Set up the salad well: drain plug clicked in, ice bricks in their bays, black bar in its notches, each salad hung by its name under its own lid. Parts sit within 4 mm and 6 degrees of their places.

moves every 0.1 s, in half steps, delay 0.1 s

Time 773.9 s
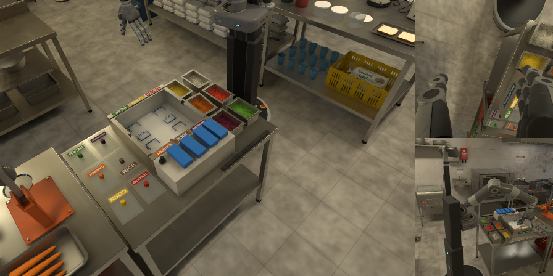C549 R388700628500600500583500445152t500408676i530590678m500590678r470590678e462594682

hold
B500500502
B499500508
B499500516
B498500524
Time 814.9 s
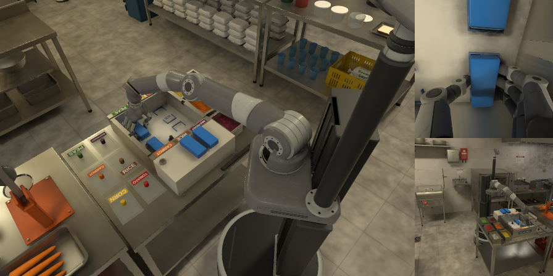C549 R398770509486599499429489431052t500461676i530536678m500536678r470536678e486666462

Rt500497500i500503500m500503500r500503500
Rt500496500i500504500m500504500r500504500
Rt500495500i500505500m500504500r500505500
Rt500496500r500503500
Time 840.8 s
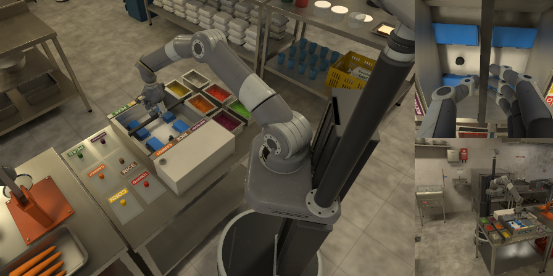C549 R428744512500600500431500573015t500480676i530519678m500519677r470519678e499624464

R504504497
R507504493
R505504495
R499502494500502500500
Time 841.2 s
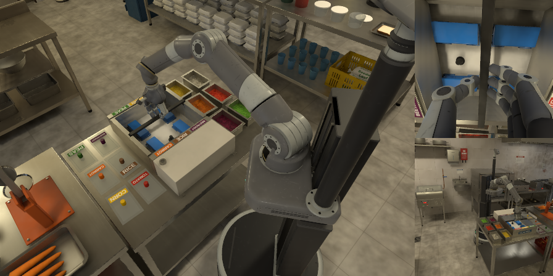C549 R429745512500600500431500572015t500480676i530519678m500519677r470519677e499625464

R497502492
R495504495
R494504499
R496504503
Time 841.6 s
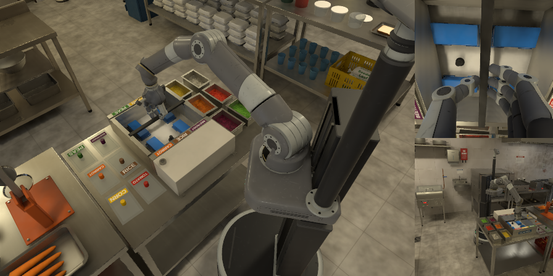C549 R429746511500600500432500573015t500480676i530519678m500519677r470519678e498625464

R496502503
R500504502
R502508500
R502514498
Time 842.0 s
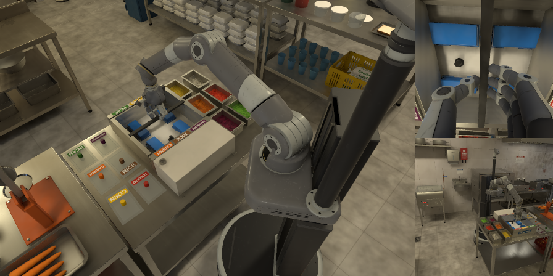C549 R428747512500600500432500573015t500480676i530518678m500519677r470519678e498626464

R502514498
hold
R500500500
hold
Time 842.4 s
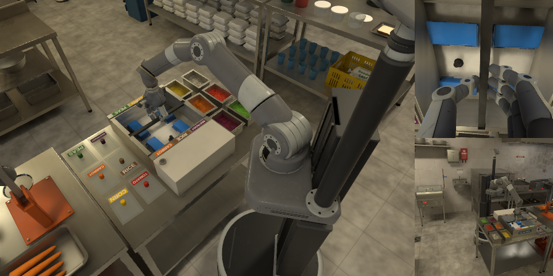C549 R429749512500600500432500573015t500480676i530518678m500519677r470519678e498627465

hold
R500502500t500508497i500496499m500496499r500496499
Rt500503499i500499500m500499500r500499500
Rt500499500i500501500m500501500r500501500
Rt500498500i500502500m500502500r500502500
Rt500497500i500503500m500504500r500503500
Rt500496500i500505500m500505500r500505500
Rt500492500i500506500m500506500r500506500
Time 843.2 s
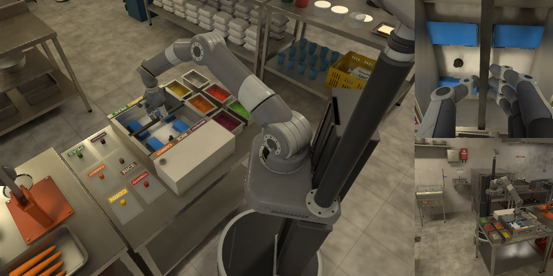C549 R429749512500600500432500573020t500478676i530520678m500521678r470521678e498627465

Rt500494500m500504500r500504500
hold
Rr500501500
R500496500
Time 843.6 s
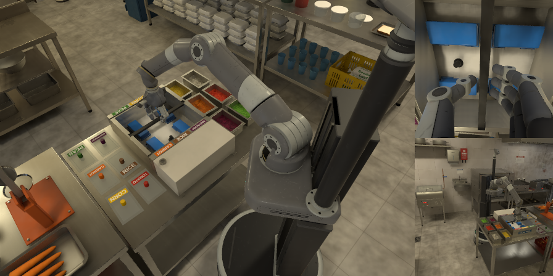C549 R429749512500600500432500573031t500472676i530526678m500526678r470526678e498627465

R500480500
R502464500t500496499i500504500m500504500r500504500
R510460501t500488499i500513500m500513500r500513500
R526464505500502500500t500480500i500521500m500521500r500520500
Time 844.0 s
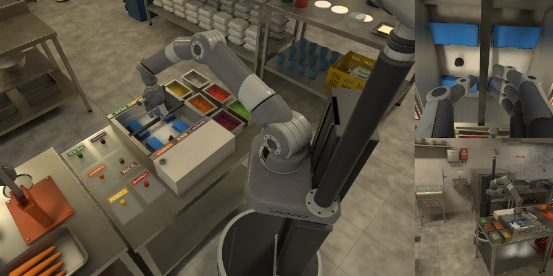C549 R429745512500600500432500573033t500471676i530527678m500527678r470527678e498625464

R557472513498512502500t500474500i500526500m500526500r500526500
R590478521498524502500t500471500i500528500m500528500r500528500
R614486526498538502500t500476500i500522500m500522500r500523500e571446513
R623490530498548504500m500514500
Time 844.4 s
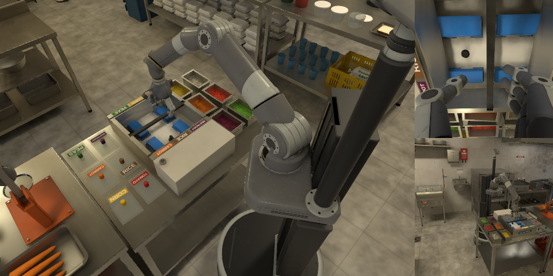C549 R441739515499600500439499579083t500447676i530553678m500553678r470553678e507615464

R629494530498554504500
R629498530498558504500
R629502528497564506500i500501500
R629504528499566506500
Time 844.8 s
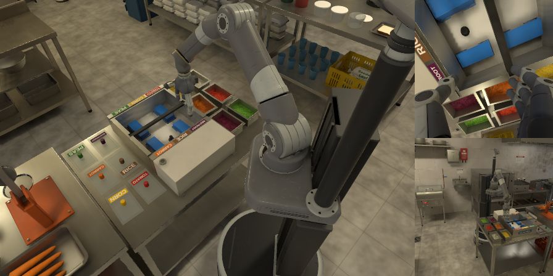C549 R469738521495600500475499597111t500432676i530566678m500566678r470566678e522604466

R629506528499566506500
R627508530501566504500
R627512530501564504500e556488505
R626516528501560504500
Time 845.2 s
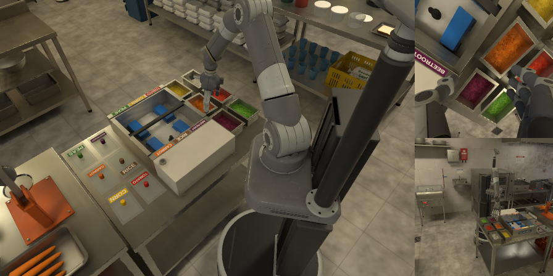C549 R497739528492600504526499596112t500432676i530566678m500567678r470567678e535598466

R627522528503554504500
R622526527504548502500
R610534524502538502500
R592538520502526500500
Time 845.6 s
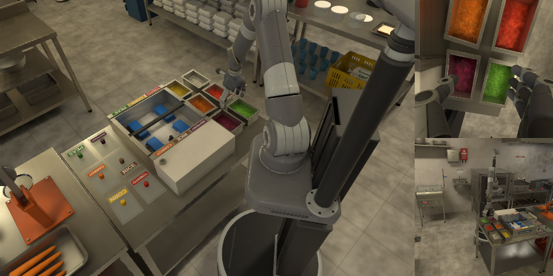C549 R525744534491599509564499577112t500432676i530566678m500567678r470567678e547598468

R561536514502512500500
R529530508
R512520503
R504510500
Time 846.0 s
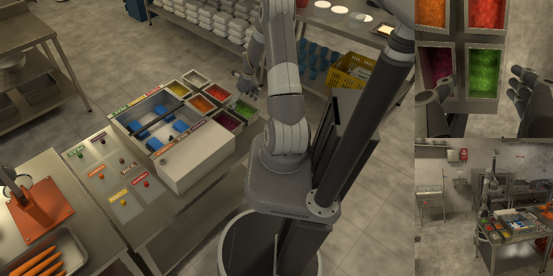C549 R539751538491599511573499568112t500432676i530566678m500567678r470567678e554603473

R500504500
hold
hold
hold
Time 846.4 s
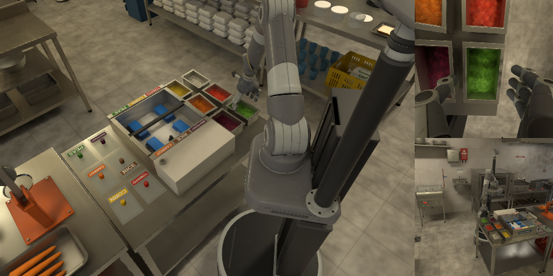C549 R539753538491599511573499569112t500432676i530566678m500567678r470567678e554604473

R502516500
R502534500
R502538500
R502530500
R505514505
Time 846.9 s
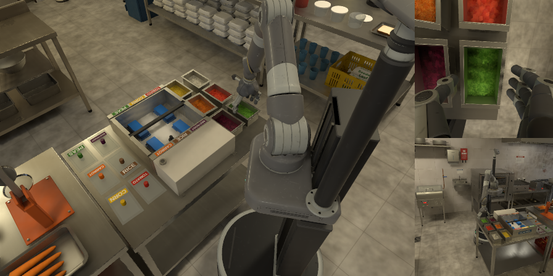C549 R540759538491599511573499569112t500432676i530566678m500567678r470567678e554609477

R507506507
R503510504
R498518498t500501500i500496500m500496500r500496500
R496514498
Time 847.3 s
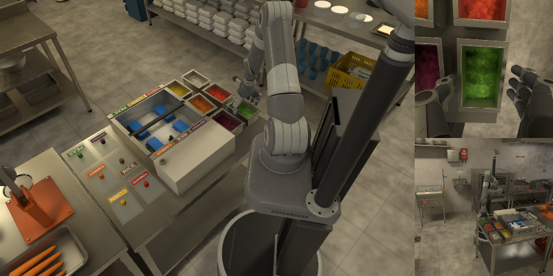C549 R541762539491599511573499569113t500430676i530566678m500567678r470567678e555610478

Ri500496500m500496500r500495500
Ri500495500m500496500r500495500
R500500498m500495500r500495500
Ri500495500r500495500
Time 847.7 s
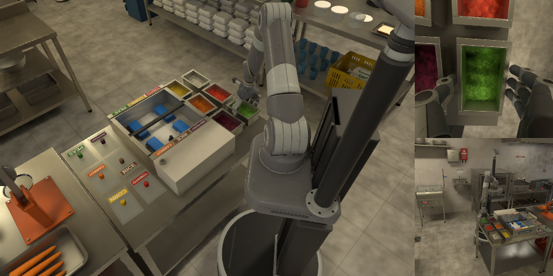C549 R540763539491599511573499569108t500431676i530561678m500562678r470561678e554611478

Ri500495500m500495500r500495500
Ri500501500m500495500r500495500
Ri500501500r500495500
Rm500501500r500495500
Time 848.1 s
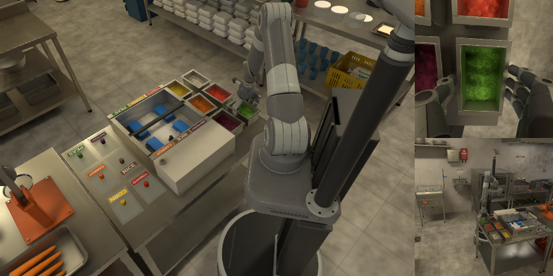C549 R540763538491599511573499569104t500431676i530559678m500558678r470556678e554612478

Rm500501500r500495500
Rt500510500i500497500m500497500r500498500
Rt500516500i500495500m500494500r500496500
Rt500520500i500492500m500491500r500494500
R500496500r500492500
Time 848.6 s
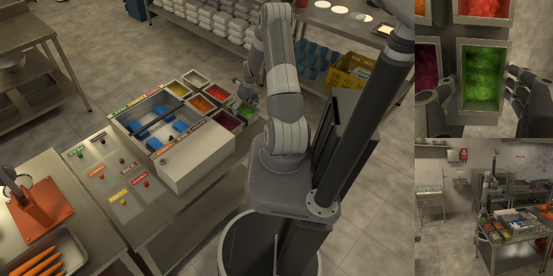C549 R540764538491599511573499569100t500434676i530559678m500557678r470554678e554612478

R500480500t500518501i500491500m500490500r500490500
R498458500
R484428498t500517500e492450467
R465406494e481438455
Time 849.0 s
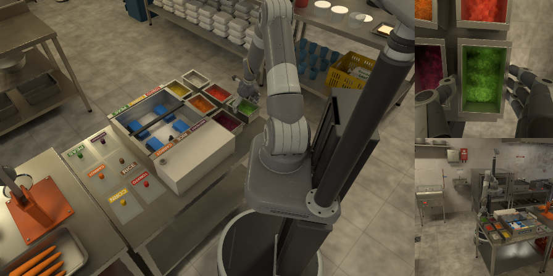C549 R540758538491599511573499569099t500435676i530559678m500557678r470553678e554609476

R435402488e462438451
R409414483e445450453
R390430480e437464458
R382446479e434476464
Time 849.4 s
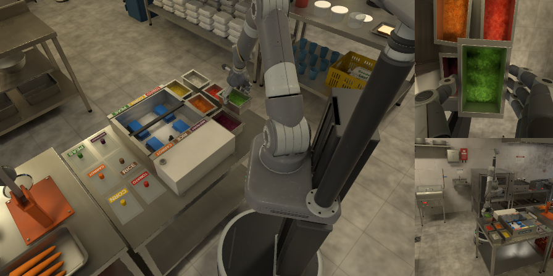C549 R524738535491599511573498569098t500435676i530559678m500557678r470553678e547596466

R378458479e433486469
R376468478e435496474
R374474478e434502478
R374480476500500500500e434508480
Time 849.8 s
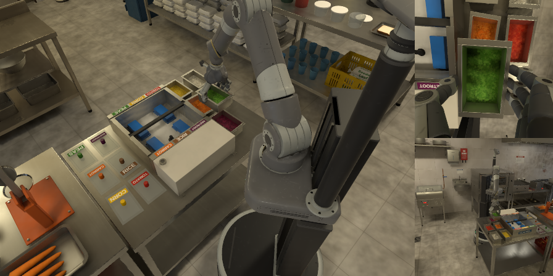C549 R497730531492599511573499569098t500435676i530559678m500557678r470553678e532592459

R374486476e436514482
R374490476e436522484
R372492478e435526486
R372494478
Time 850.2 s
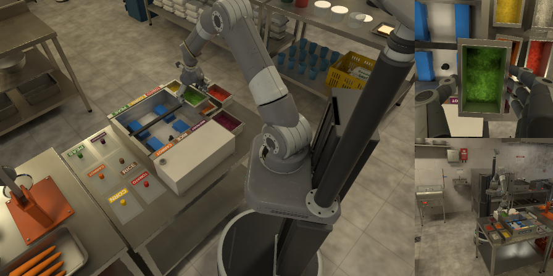C549 R465727525492599511573498568098t500435676i530559678m500557678r470553678e514597454

R374498476
R374502476
R374504476
R372504476
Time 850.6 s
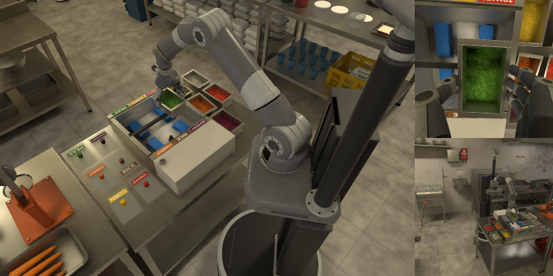C549 R440728521492599511573498568098t500435676i530559678m500557678r470553678e502604451

R372506478
R376508478
R386508480
R402506482
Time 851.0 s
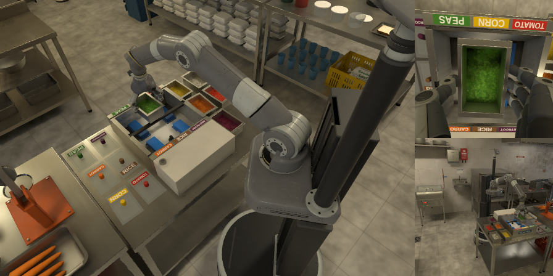C549 R412730515492599511573498568098t500435676i530559678m500557678r470553678e487619449

R431504487
R457502493
R478500499
R488498499
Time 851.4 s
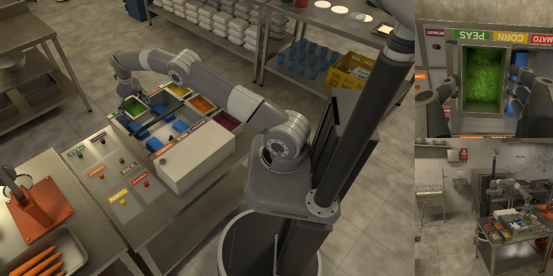C549 R399732513492599511573498568098t500435676i530559678m500557678r470553678e479634447

hold
hold
hold
hold
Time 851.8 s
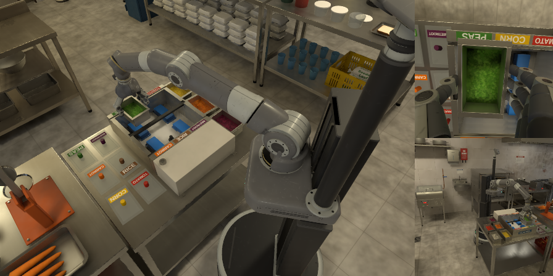C549 R398732513492599511573498569098t500435676i530559678m500557678r470553678e479636447

hold
R504506500503500506500
R508516499507498511500e516456500
R506534497505500509500e510480503
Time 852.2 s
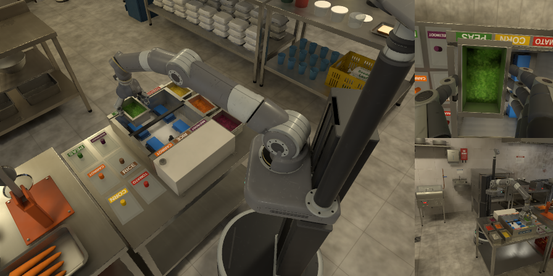C549 R398733513489599513573499569098t500435676i530559678m500557678r470553678e479634447

R502550498e499514506
R500562500
R500560502t500513501i500493500m500493500r500494500
R502544500t500504500i500497500m500497500r500498500
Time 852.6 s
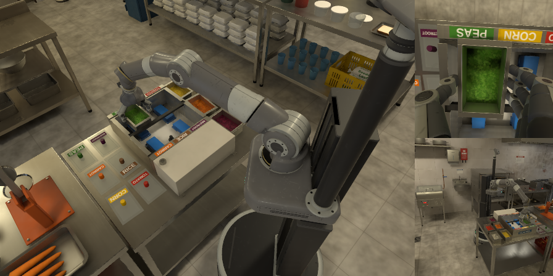C549 R398745513486598514573500569098t500435676i530559678m500557678r470553678e479635448

R502526500t500499500i500501500m500501500r500501500
R500508500t500498500i500502500m500502500r500502500
R502498498500500502500t500497500i500504500m500504500r500504500
R504486500488500513500t500496500i500505500m500504500r500505500
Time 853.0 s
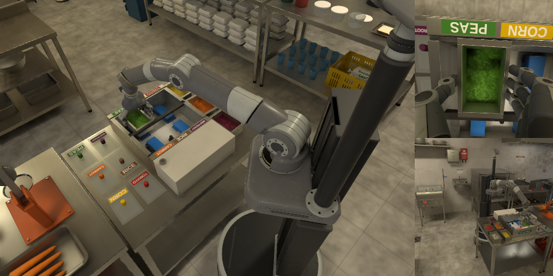C549 R398750513486598514573501569104t500432676i530561678m500559678r470555678e479639449

R504476502479500522500t500494500i500508500m500509500r500514500
R498480498484500516500t500497500i500505500m500508500
R488494486t500499500m500506500r500509500
R477502477t500502500m500502500r500502499
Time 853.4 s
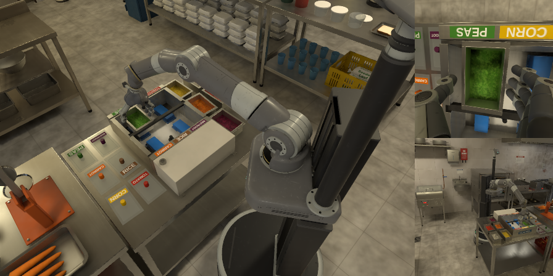C549 R398747513475597504572515568115t500428676i530567678m500567678r470567679e484635455

R476500479
R482500482
R484500484
R488500486m500498500
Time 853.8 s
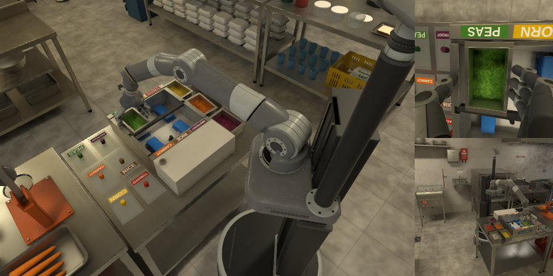C549 R393747508476597504572515568115t500430676i530568678m500569678r470568678e482637453

R493500493
hold
hold
hold
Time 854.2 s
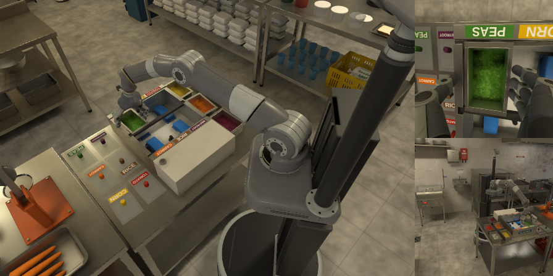C549 R392747507476597504572515568115t500430676i530568678m500568678r470568678e481637452

R504482502
R507464505m500499500r500499500
R517458506t500501500i500499500m500498500
R533466508m500499500
R565470514
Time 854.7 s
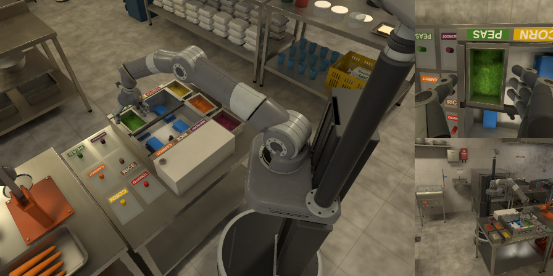C549 R394741508475597504572515568114t500430676i530568678m500567678r470567678e483632451

R597474516499500496500
R617478517499500494500
R625484516499498492500e564432516
R631490516497500492500
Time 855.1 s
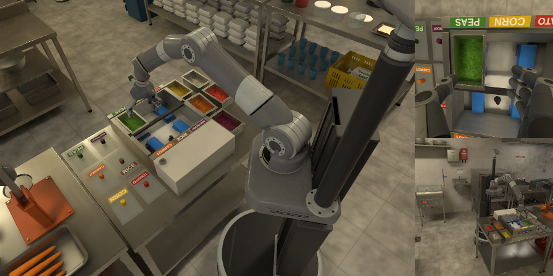C549 R413735511477597505572514568113t500431676i530567678m500567678r470567678e493616453

R633492519497500490500
R631494516497500490500
R631496514498500488500
R633500515498498488500
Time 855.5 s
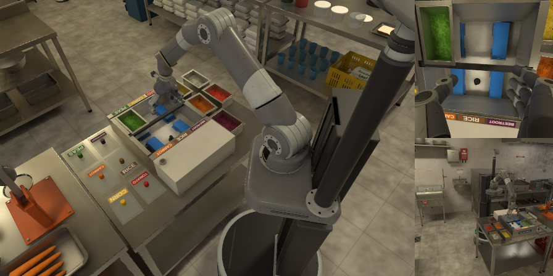C549 R442733515483598504573510568113t500431676i530567678m500567678r470567678e507604456

R631502516498498488500
R631506514498500488500
R631508512498500488500e549480510
R632512510497500490500
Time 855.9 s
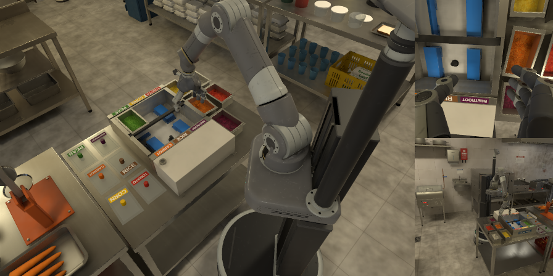C549 R471734518491600503573505569113t500431676i530567678m500567678r470567678e518597456

R632518510497500490500
R628528506499498490500
R621536501499498492500
R601548495499500494500
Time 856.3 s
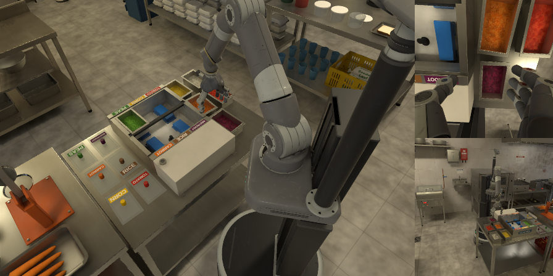C549 R501738520498600502572500569113t500431676i530567678m500567678r470567678e528594459

R576558489
R538554485
R510540485500500498500
R497522490
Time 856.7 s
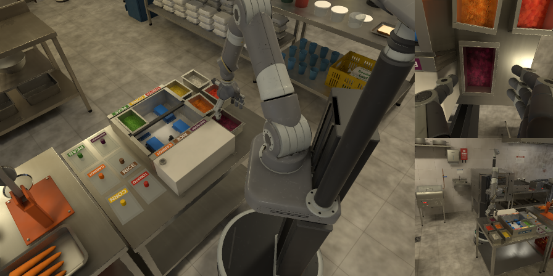C549 R517749518500600501572499569113t500431676i530567678m500567678r470567678e533598465

R497512496
R498504498
hold
hold
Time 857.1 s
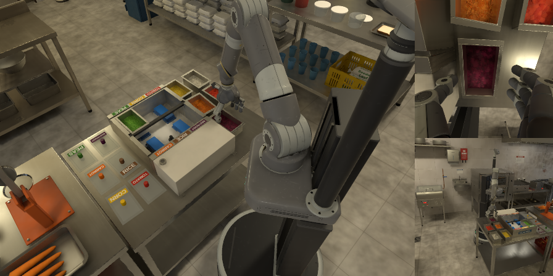C549 R517753516501600501572499569113t500431676i530567678m500567678r470567678e531600466

hold
R496518498
R495534495e496522518
R495538495e498524518
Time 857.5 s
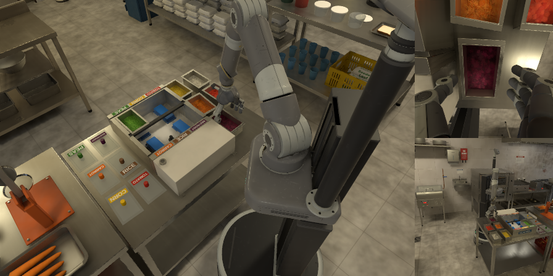C549 R517755516501600501572499569113t500431676i530567678m500567678r470567678e531601467

R500528500
R506516503
R507506507
R504510502
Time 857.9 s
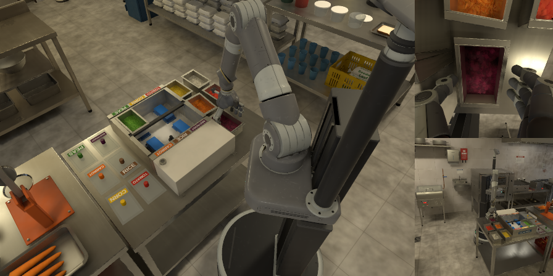C549 R517761516501600501572499569113t500430675i530567678m500567678r470567678e531605470

R498518498t500500501i500496500m500496500r500495500
R497516496i500495500m500495500r500494500
Ri500495500m500495500r500494500
Ri500495500m500495500r500494500
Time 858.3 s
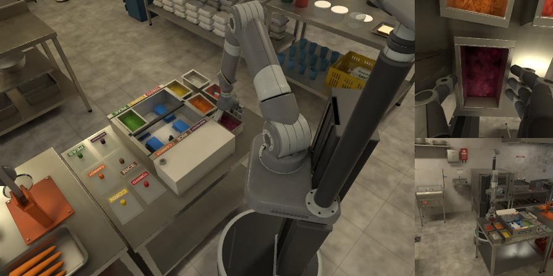C549 R517764516501600501572499569110t500430676i530564678m500563678r470563678e530607471

R500498500i500495500m500495500r500494501
Ri500495500m500495500r500494500
Ri500495500m500495500r500499500
Ri500495500m500495500
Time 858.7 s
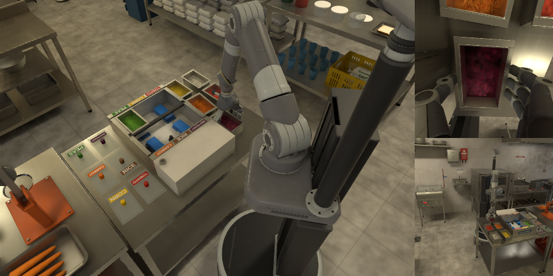C549 R517763516501600501572499569106t500429676i530559678m500558678r470557678e530607471

Ri500495500m500495500
Rt500507500i500499500m500499500r500498500
Rt500513500i500497500m500497500r500495500
Rt500518500i500494500m500494500r500492500
R500496500t500518500i500492500m500492500r500492500
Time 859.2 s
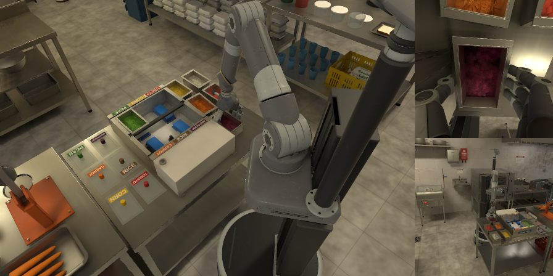C549 R516763516501600501572499569102t500431676i530556678m500556678r470557678e530607471

R503482504t500518500i500489500m500489500r500489500
R505462507
R508434517
R505408523r500492500
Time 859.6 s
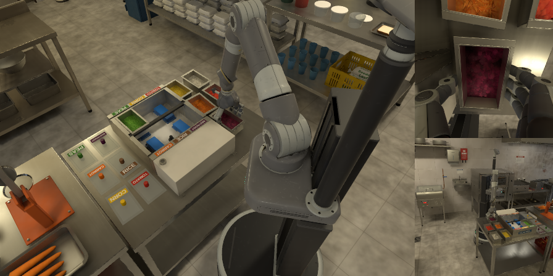C549 R517760517501600501572499569095t500436676i530554678m500554678r470554678e531604470

R479396522
R446398513
R409414501e471468458
R389434488e460482465
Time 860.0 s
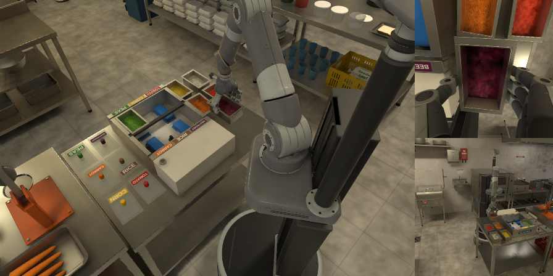C549 R513739521501600501572499569095t500436676i530554678m500554678r470554678e532594460

R378454479e449494469
R374468474e445504475
R373480470500500500500e442512481
R375490468e442520483
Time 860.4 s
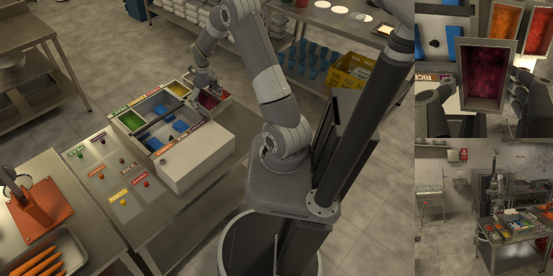C549 R487728517501600501572498569095t500436676i530554678m500554678r470554678e521592453

R385500469e443524487
R401508471e451526492
R432514477
R462516485
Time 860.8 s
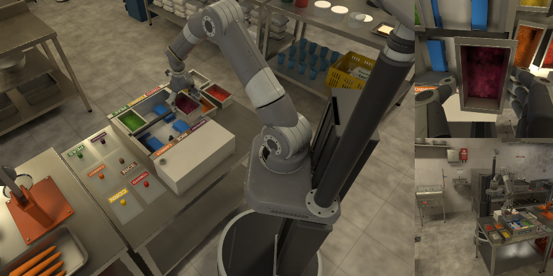C549 R461728510502600501573498569095t500436676i530554678m500554678r470554678e509597450

R485510494
R497506496
R500502498
hold
